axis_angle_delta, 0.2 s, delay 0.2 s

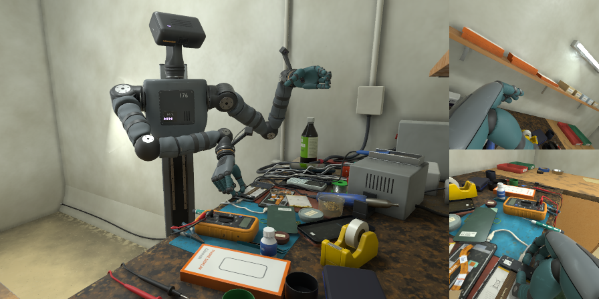R 369 168 11, 35 37 -86, 78 -63 4, 8, tips 18 29 108, 18 58 110, 7 45 64, -10 41 58, -22 41 52. L 322 388 356, 79 -56 -24, -61 -76 -23, 96, tips 15 12 123, 21 -106 124, 4 -106 125, -13 -107 122, -28 -104 102. Camera 1174 -46 342, -96 20 -22, 20 98 -1

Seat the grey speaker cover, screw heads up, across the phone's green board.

right position: 0.1 0.0 -0.2; rotation: 0.47 0.39 -0.79 0.1; gripper: 0.0; thumb: -0.1 0.3 -0.3; index: 0.1 -0.8 -0.4; middle: 0.0 0.0 0.0; ring: 0.0 0.0 0.1; little: 0.1 -0.1 0.0
left position: 0.0 0.0 0.0; rotation: -0.40 -0.83 0.38 0.1
